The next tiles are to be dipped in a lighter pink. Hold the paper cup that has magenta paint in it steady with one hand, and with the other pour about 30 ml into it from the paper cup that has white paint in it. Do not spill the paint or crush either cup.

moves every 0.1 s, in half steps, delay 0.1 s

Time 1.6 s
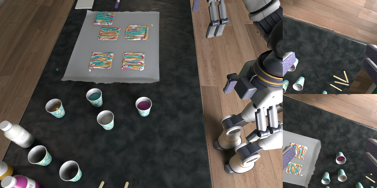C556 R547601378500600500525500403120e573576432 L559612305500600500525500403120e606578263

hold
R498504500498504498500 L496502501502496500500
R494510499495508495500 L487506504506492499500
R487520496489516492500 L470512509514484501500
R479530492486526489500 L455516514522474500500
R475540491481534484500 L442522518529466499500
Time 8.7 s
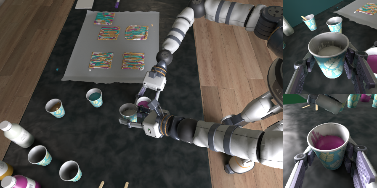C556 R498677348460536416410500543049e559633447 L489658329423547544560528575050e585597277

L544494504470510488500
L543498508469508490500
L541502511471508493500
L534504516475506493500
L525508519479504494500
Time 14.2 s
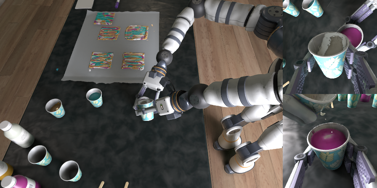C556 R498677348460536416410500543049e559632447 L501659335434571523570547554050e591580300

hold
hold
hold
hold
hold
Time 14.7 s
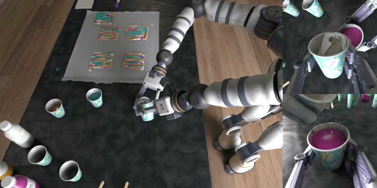C556 R498677348460536416410500543049e559632447 L501659335434571523570547554050e591580300

hold
L500498498504500501500
L499496494508500503500
L494494487513500504500
L487490483519500506500
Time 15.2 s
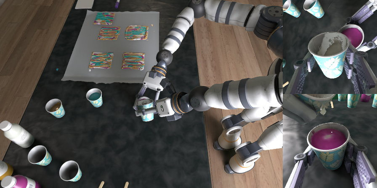C556 R498677348460536416410500543049e559632447 L500658334433569527569546556050e591580297

L480494486525498507500
L475494491529498507500
L470498495531496508500e484540442
L469500492531496510500e482548444
L470500495531494510500e483552448
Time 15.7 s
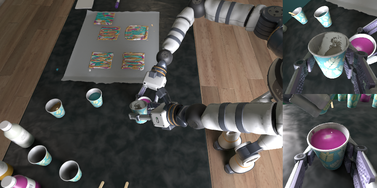C556 R498677348460536416410500543049e559632447 L494657331428557540565535567050e588586286

L470502499531494510500e485560448
L467504500530494512500e484568456
L465506500530492512500e486570463
L463506501528490511500
L457508500526488511500
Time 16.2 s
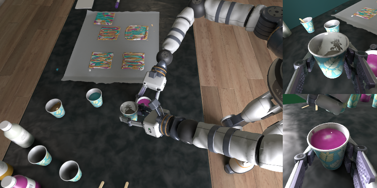C556 R498677348460536416410500543049e559632447 L485658331420536548557519580050e582606274

L446516504521486508500
L436522505513484506500
L433530508506484503500
L437536509502486502500
L447540511500490502500
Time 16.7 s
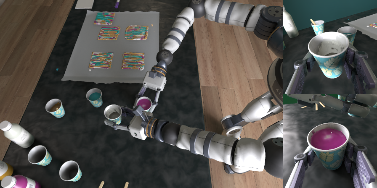C556 R498677348460536416410500543049e559632447 L468665332413527541545513588050e577624284

L459542511500494502500
L474542508
L484542501500498500500
L492532499
L498524500
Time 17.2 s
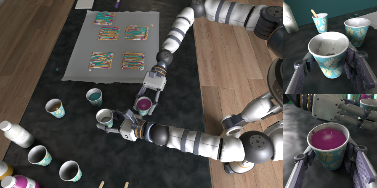C556 R498677348460536416410500543049e559632447 L462675333412527538543513589050e577645296

L500510502
hold
hold
hold
hold
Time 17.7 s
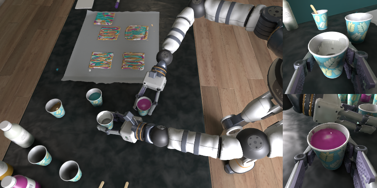C556 R498677348460536416410500543049e559632447 L462676333412527538543513589050e577646298

R500500500500500500531 L502500500500500500530
hold
L500500500
hold
hold
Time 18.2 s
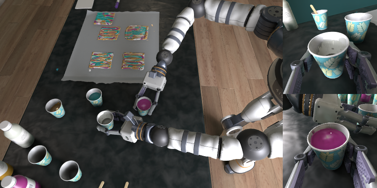C556 R498677348460536416410500543060e559632447 L462676333412527538543513589079e577646298

hold
hold
hold
R503498505 L500490500
R506498513 L500482500
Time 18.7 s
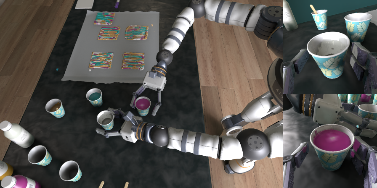C556 R498677348460536416410500543080e559632447 L462676333412527538543513589080e577646298

R511492526500500500505 L504470499
R518486538 L508456499
R522476545500500500509 L512448492500500500503
R526464549 L514438490498500498503
R524452549500500500513 L516432489498500498500
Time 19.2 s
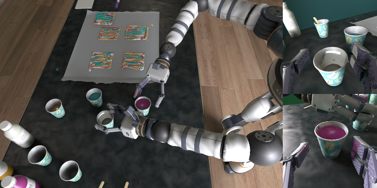C556 R502673357460536416410500543080e564630454 L464665333411526538542513590080e576632290

R522444547 L516428489
R518446538 L516436493
R512458525e527480521 L513452496
R507472516e518490515 L509468497
R503486507e507494505 L502484498
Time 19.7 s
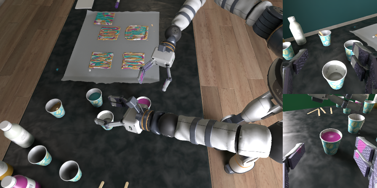C556 R507660367460536416410500543093e574620463 L468649330412527538542513590083e578610285

R500494500500500500503
hold
R500500500
hold
R500500500500498500503
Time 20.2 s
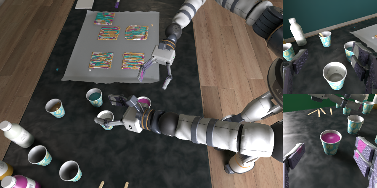C556 R507659367460536416410500543096e574620463 L468648330412527538543513590083e578610285

hold
R500500500500500500500
R500500500
hold
hold
